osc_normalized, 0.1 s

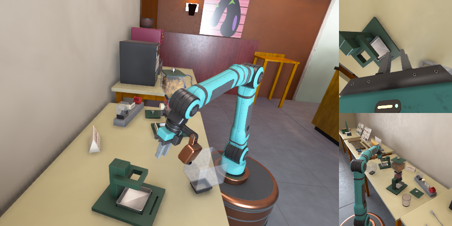R 649 465 161, 28 -4 -96, -70 -69 -17, 25. Camera 706 1036 600, -11 -90 -42, -99 8 9

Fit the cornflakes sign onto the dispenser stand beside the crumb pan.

[0.024, -0.131, 0.053, 0.034, 0.016, -0.046, 0.54]
